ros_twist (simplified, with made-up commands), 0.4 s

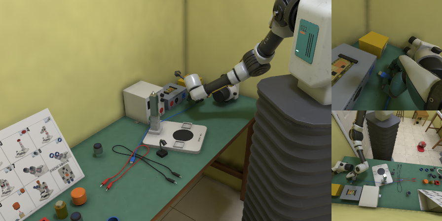R 204 -685 744, 18 -33 -92, -78 -62 7, 5, tips 18 31 108, 18 57 110, 6 45 63, -10 43 56, -22 42 51. Base. Camera 638 765 1570, -17 -84 -51, -98 22 -4

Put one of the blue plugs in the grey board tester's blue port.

twist: {linear: {x: 0.019, y: -0.017, z: 0.000}, angular: {x: -0.05, y: -0.02, z: 0.03}}
gripper: {position: 0.000}
thumb: {thumb_x: 0.000, thumb_y: 0.000, thumb_z: 0.000}
index: {index_x: 0.000, index_y: 0.000, index_z: 0.000}
middle: {middle_x: 0.000, middle_y: 0.000, middle_z: 0.000}
ring: {ring_x: 0.000, ring_y: 0.000, ring_z: 0.000}
little: {little_x: 0.000, little_y: 0.000, little_z: 0.000}
cmd_vel: {linear: {x: 0.000, y: 0.000}, angular: {z: 0.000}}
